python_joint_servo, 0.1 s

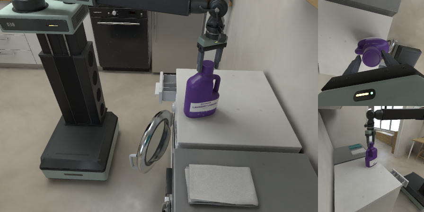R joints -74 360 0 -90 49, 302 843 1115, 1 0 -100, 42 -91 0, 72. Torso joints 871. Camera 1145 663 1656, -73 -3 -68, -4 100 1
arm.servo_j([-1.283, 0.360, -0.008, -1.569, 0.849])
arm.gripper.move(0.072)
torso.move(0.871)

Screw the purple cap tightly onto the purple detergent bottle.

arm.servo_j([-1.283, 0.360, -0.007, -1.570, 0.400])
